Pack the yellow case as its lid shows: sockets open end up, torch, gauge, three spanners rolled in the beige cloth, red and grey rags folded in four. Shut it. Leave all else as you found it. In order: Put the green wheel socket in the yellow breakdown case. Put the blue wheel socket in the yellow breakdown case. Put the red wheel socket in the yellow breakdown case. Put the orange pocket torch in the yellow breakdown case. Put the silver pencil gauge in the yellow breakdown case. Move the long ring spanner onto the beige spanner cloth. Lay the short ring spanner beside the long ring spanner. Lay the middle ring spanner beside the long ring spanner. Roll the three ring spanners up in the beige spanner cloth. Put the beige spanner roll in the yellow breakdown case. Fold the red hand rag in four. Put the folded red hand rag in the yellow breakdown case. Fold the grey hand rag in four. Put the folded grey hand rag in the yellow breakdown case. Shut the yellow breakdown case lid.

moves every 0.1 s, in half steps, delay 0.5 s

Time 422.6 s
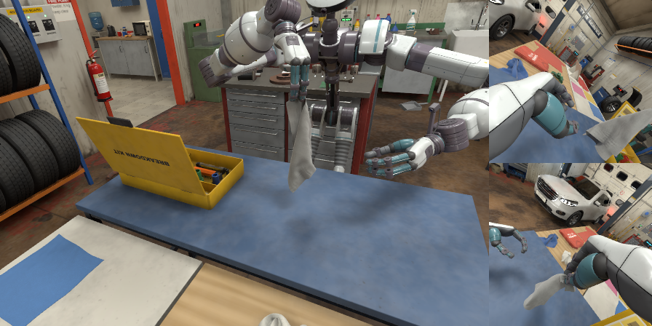C531 R534567454501600491508491401000t522551654i531566655m506560655e464571560 L585613430407526527528500596036t521470653i530414655m506414654e732587510

R501494504499472498500
R500496503502472499500
R502496503502472499500
R501496502499472498500
R502496503499472498500
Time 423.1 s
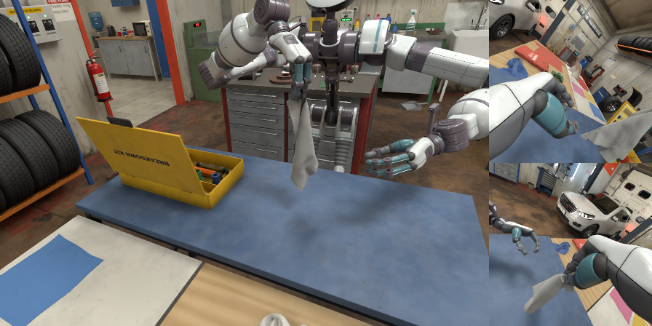C531 R534565454504599490533489406000t521551654i531566655m506560655e464574561 L585613430407526527528500596036t521470653i530414655m506414654e732587510

R501496504499472498500
R501494504500472500500
R500496503500472500500
R501496502500472500500e507496492
R501496502499472498500
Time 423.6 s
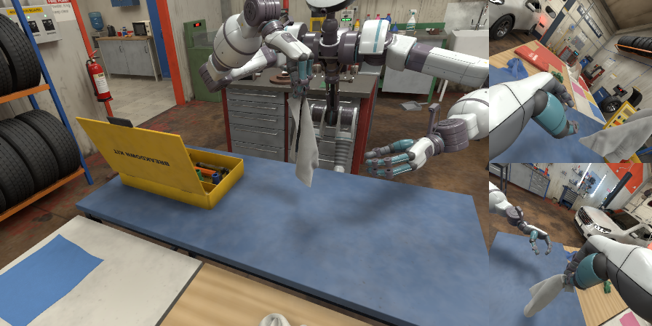C531 R534564455507599491555489417000t521551654i531566655m506560655e465576560 L585613430407526527528500596036t521470653i530414655m506414654e732587510

R502494503499472498500
R502496503502472499500
R500496503502474499500
R501496502500472500500
R502496503499472498500
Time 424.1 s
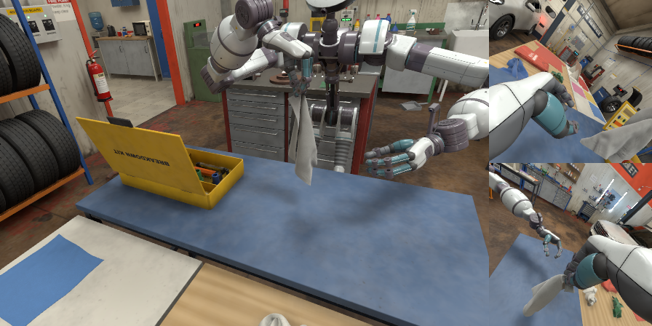C531 R535563456509599493574488434000t521551654i531566655m506561655e467576557 L585613430407526527528500596036t521470653i530414655m506414654e732587509

R502496503500472500500
R501496504500472500500
R502496503500472500500
R501496502500472500500
R502496503500472500500
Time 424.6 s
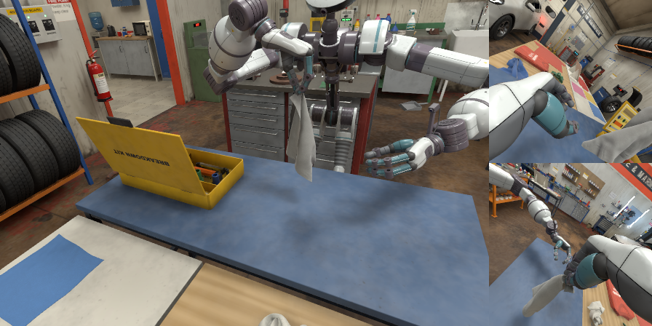C531 R535562457512599495587487452000t521551654i531566655m506561655e470576554 L585613430407526527528500596036t521470653i530414655m506414654e732587509

R502496503500472500500
R501496504500472500500
R502494503500472500500
R501496502500474500500
R501496502500476500500e518482487
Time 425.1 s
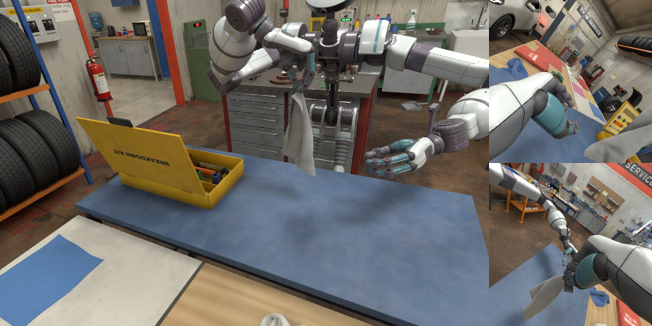C531 R536561458513599497596487477000t521551654i531566655m506561655e476574548 L585613430407526527528500596036t521470653i530414655m506414654e732587510

R501498502500482500500
R501498502500488500500e502480499
hold
hold
hold
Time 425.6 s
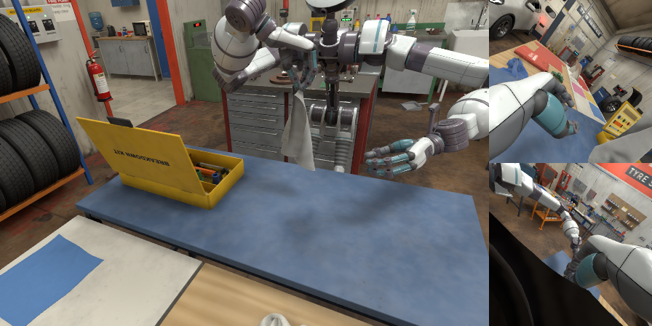C531 R536560459514599500599486501000t520551654i531566655m506561655e482571544 L585613430407526527528500596036t521470653i530414655m506414654e732587510

R500500500
hold
hold
hold
hold
hold
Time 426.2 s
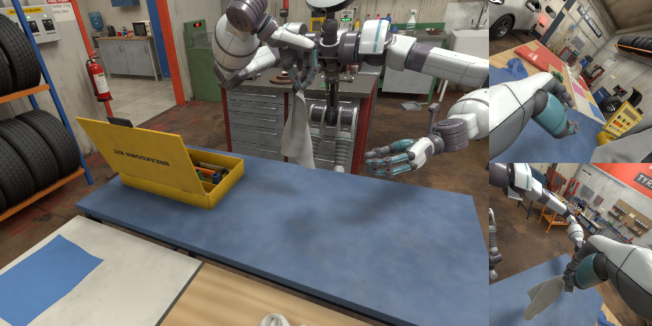C531 R536560459514599501599486506000t520551654i531566655m506561655e482569543 L585613430407526527528500596036t521470653i530414655m506414654e732587510

hold
hold
hold
R500498500 L496500501501502502500
R500494500 L492502503505508504500e490528497
R500488500 L484506505509514506500e481546494
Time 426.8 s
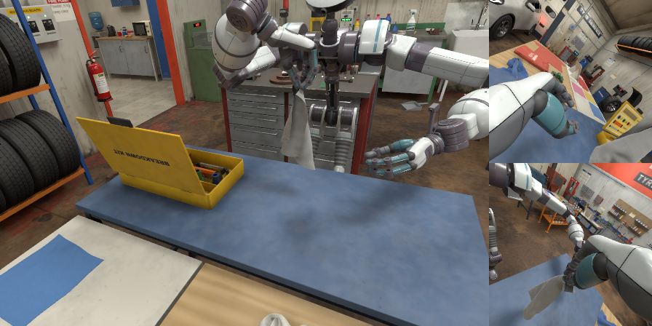C531 R536560459514599501599486506000t520551654i531566655m506561655e482569543 L585613430407526527528500596036t521470653i530414655m506414654e732587510

R499486498500498497500 L479510506513518508500e473556490
R499480498e502482499 L473508507514522509500e464560485
R499480498e498476501 L473512507517524510500e458564484
R500472500e497468502 L472508509517526512500e451566484
R501474502500498497500e498472504 L473510510517526512500e446566485
R500476500 L473512510516526511500e442566486
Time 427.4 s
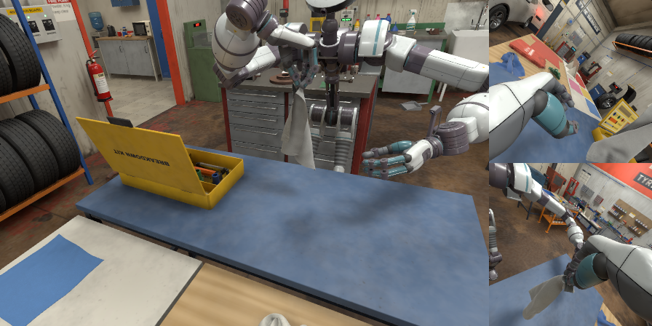C531 R536558459515599501599485506000t520551654i531566655m506561655e483567543 L582614431409521537537496593036t521470653i530414655m506414654e729594508

R497476500 L472512509517526510500e439564485
R499476498500500497500e503480500 L470512510517526510500e435562486
R500476500e500476503 L468512511517524510500e430562487
R500472500500498497500e500470503 L468508511517524510500e427558489
R500474503e501474502 L470512513517526510500e423556490
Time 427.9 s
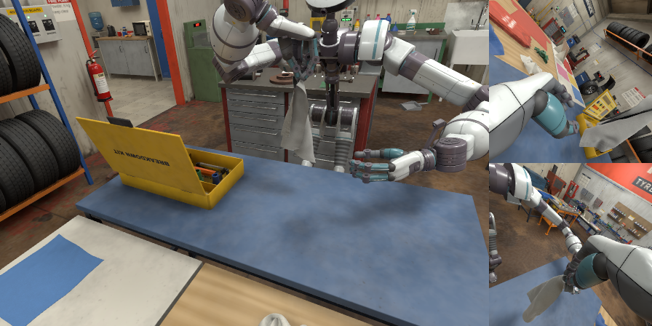C531 R537552459516599502598484507000t520551654i531566655m506561655e482562543 L576616434418507556555488583036t521470653i530414655m506414654e720607505

R500474500499498498500e503478500 L470512510516526511500e418554491
R499476498e504480499 L470512510516526511500e415550493
R499478498500500497500e504480499 L468512511517526510500e415544493
R500476500e504476502 L470512513517524510500e420532492
R500478500500498497500e502474503 L470510513516524511500e421528494
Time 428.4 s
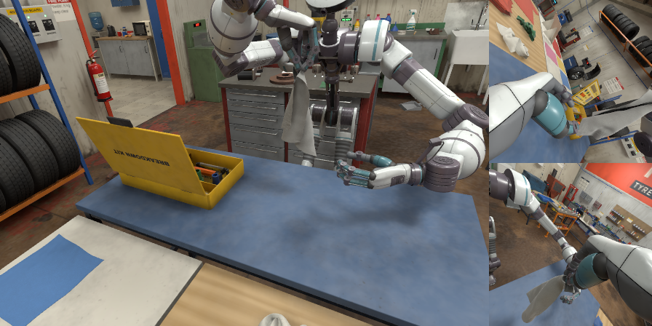C531 R536545459518598502598482508000t520551654i531566655m506561655e483555543 L568618438434489574575482564036t521470653i530414655m506414654e699626501

R500482500e501476504 L473508510514522509500e422528496
R500490500 L479508508510516507500
R500492500 L486504505506510505500
R500496500 L494500502502506503500
L500500500
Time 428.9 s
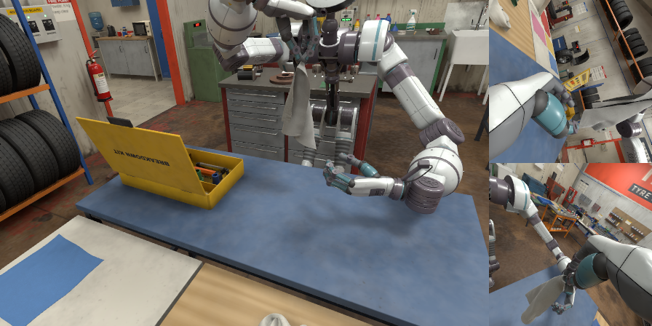C531 R536540459520598502598480509000t520551654i531566655m506561655e484550543 L562620441451474583587481545036t521470653i530414655m506414654e682635500

hold
hold
L498500504t500502500i500498500m500499500
L493498508t500504500i500496500m500496500
L491496514t500504500i500496500
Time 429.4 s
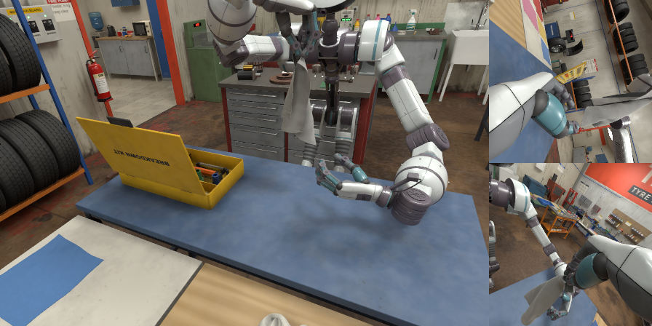C531 R536537459520598502597480510000t520551654i531566655m506561655e484547544 L559621443462466586593483534036t521470653i530414655m506414654e669639499

L487494520
L484492522
L482490523
L482490523
L483492525
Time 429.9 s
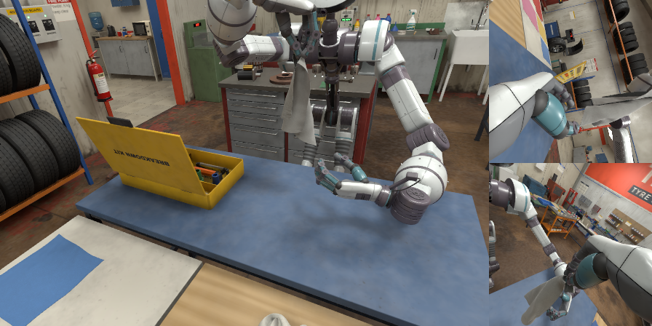C531 R536537459520598502597480510000t520551654i531566655m506561655e484547544 L558620444462466586593483534042t521473653i530411655m506411654e670639499

L485492526
L486492525
L487490527
L489488526
L490490527
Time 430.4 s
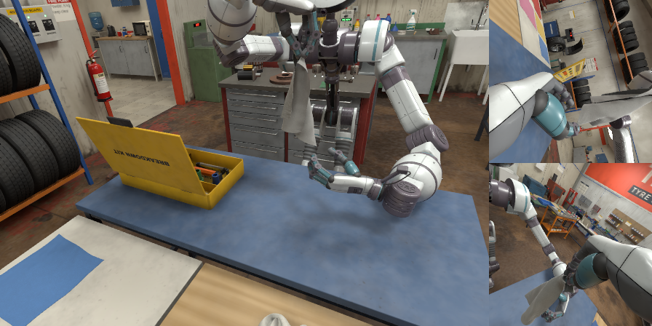C531 R536537459520598502597480510000t520551654i531566655m506561655e484547544 L554618450462466586593483534044t521474653i530410655m506410654e671642501

L490490527
L492490526
L492490523e512498503
L493492518
L496496511
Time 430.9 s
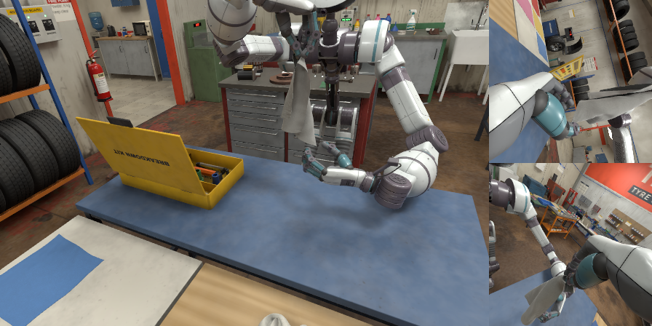C531 R536537459520598502597480510000t520551654i531566655m506561655e484547544 L551616457462466586593483534044t521474653i530410655m506410654e672643503

hold
R500500500
hold
hold
Lt500497500i500503500m500502500
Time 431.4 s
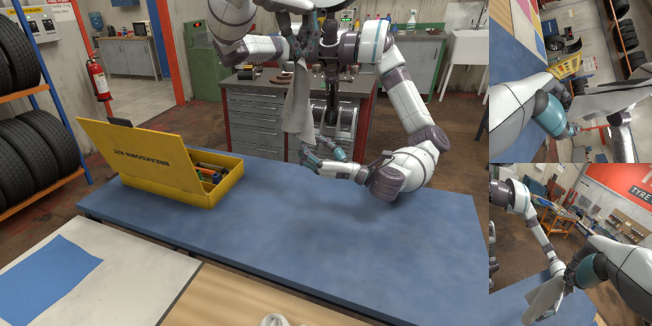C531 R536537459520598502597480510000t520551654i531566655m506561655e484547544 L549613462462466586593483534044t521474653i530410655m506410654e675644505

Lt500493500i500506500m500505500
Li500506500
Lt500495500i500506500m500505500
Lt500496500i500506500m500505500
Lt500496500i500506500m500505500
Lt500496500i500506500m500505500
Lt500495500i500506500m500505500
Lt500495500i500506500m500505500
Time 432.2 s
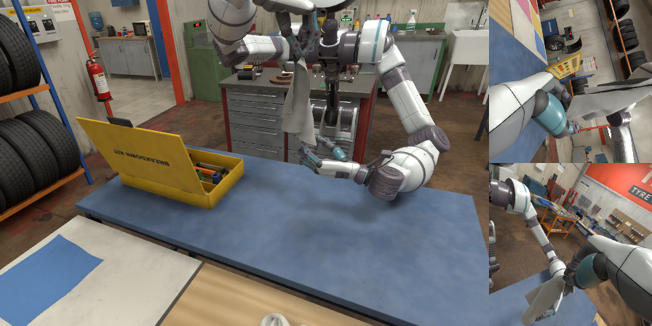C531 R536537459520598502597480510000t520551654i531566655m506561655e484547544 L549613463462466586593483534033t521468653i530416655m506414654e675644505

Lt500495500i500507500m500505500
Lt500495500i500507500m500505500
Lt500495500i500507500m500505500
Lt500495500i500507499m500505500
Lt500495500i500507499m500505500
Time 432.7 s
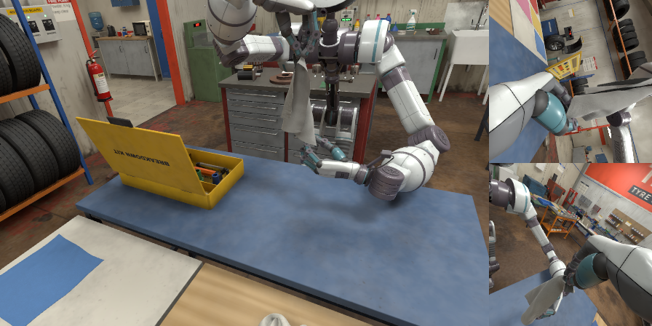C531 R536537459520598502597480510000t520551654i531566655m506561655e484547544 L549613463462466586593483534019t521462653i530425655m506422654e675644505

Lt500495500i500506499m500505500
Lt500494500m500505500
Lt500492499m500505500
Lt500496499m500506500
Lt500492498i500506498m500502499
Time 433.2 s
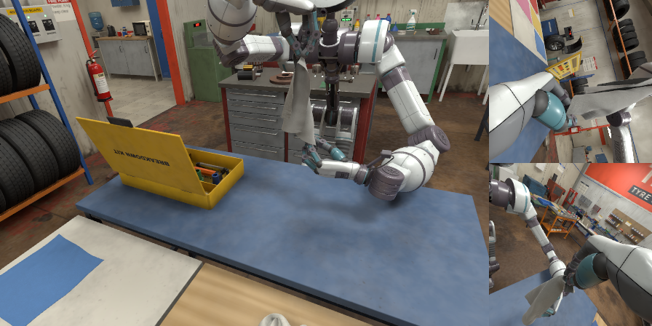C531 R536537459520598502597480510000t520551654i531566655m506561655e484547544 L549613463462466586593483534004t522455654i530434655m506429655e675644505

Lt501484496i499510497m500503498
Lt502477493i499514495m500504497
Lt502476492i499515494m501506497
hold
hold
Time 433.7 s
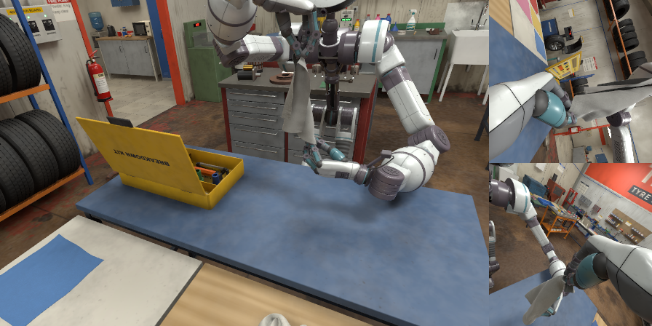C531 R536537459520598502597480510000t520551654i531566655m506561655e484547544 L549613463462466586593483534000t521454655i530436655m506436655e675644505

Lt503477492
hold
hold
hold
L501498502
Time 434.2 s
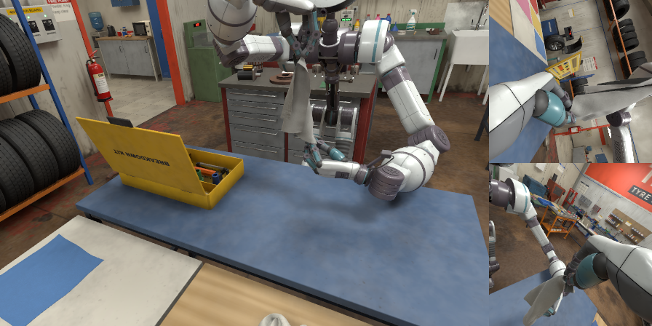C531 R536537459520598502597480510000t520551654i531566655m506561655e484547544 L549613463462466586593483534000t520452655i531437655m506437654e675644505

hold
hold
hold
hold
L502500499
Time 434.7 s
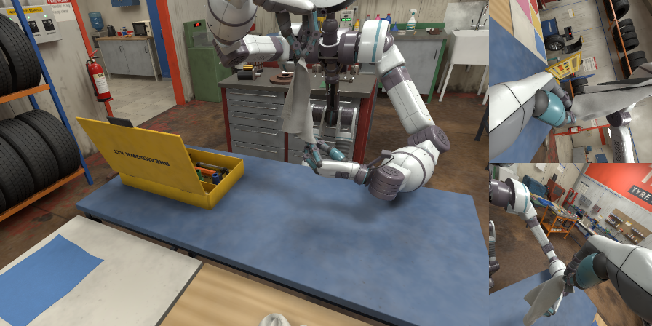C531 R536537459520598502597480510000t520551654i531566655m506561655e484547544 L549613463462466586593483534000t520452655i531437655m506437654e675644505

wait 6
R496504501500504497500 L502496499498500497500
R488508504504508495500 L505490496494498495500
R479516508507516492500 L510482490486496491500
R471522511510522490500 L513478488480494487500
R465528513512526489500 L516470485476494485500
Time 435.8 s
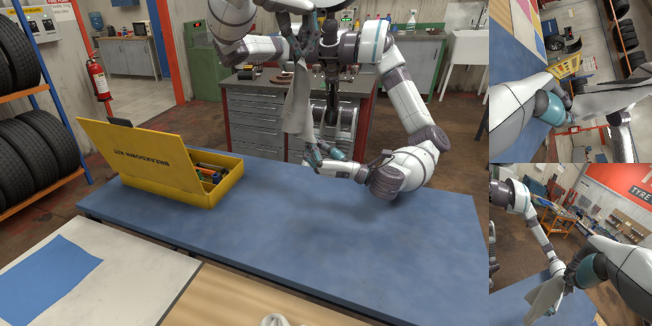C531 R536537459520598502597480510000t520551654i531566655m506561655e484547544 L549613463462466586593483534000t520452655i531437655m506437654e675644505

R461530514513526488500 L516470485475494483500
R461530514513528488500e446540545 L518468484474494482500m500504498
R462530513512528486500e445540551 L518470484474494482500
R464530515512528486500 L518468484474494482500
R464532515513528488500 L516468485474494482500
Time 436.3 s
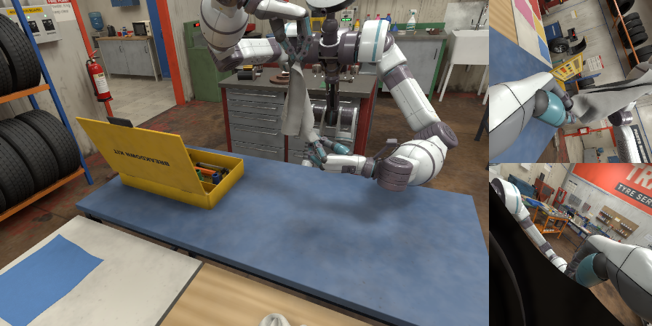C531 R532541461526596505597474496000t520551654i531566655m506561655e478552547 L551610461457478588590480539000t520452655i531437655m506438654e679639502

R464530515513528488500 L516468485474494482500
R464530515513528488500 L518470487474494482500
R464530515512528486500 L516470485472494483500
R462530513510528487500 L516468485474494485500e524444485
R462530516512528489500 L515468486475494483500
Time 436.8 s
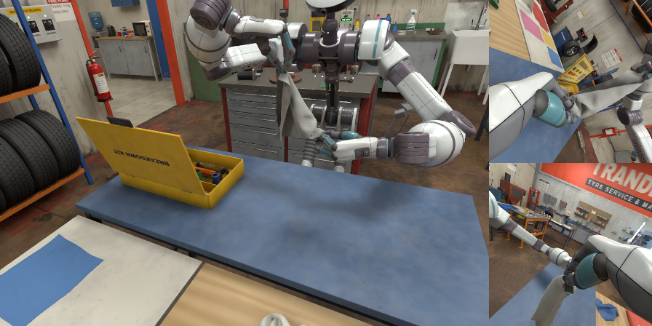C531 R523549465538592507589466470000t521551654i531566655m506561655e465562559 L555603457452505587584476548000t520452655i531437655m506438654e687626496

R462530516513528488500 L518470487474494482500
R465530516513528488500 L516472488474494482500
R464532515512528486500e467524562 L515470486474494482500
R467532512510528487500 L512468489474494482500
R471536511512528489500 L510470490472494483500
